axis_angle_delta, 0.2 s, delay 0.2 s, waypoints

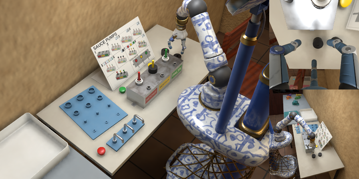R 471 -285 931, -1 0 -100, 87 -49 -1, 81, tips 0 -49 147, 42 24 147, -42 24 146. Base. Camera -316 1070 2153, 45 -53 -72, -77 -64 -1

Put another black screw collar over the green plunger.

position: 1.7 -2.5 -4.4; rotation: -0.01 -0.02 1.00 23.9; gripper: 8.2; thumb: 0.0 0.1 0.0; index: 0.1 0.0 0.0; middle: 0.1 0.2 0.0
base: 0.0 0.0 0.0
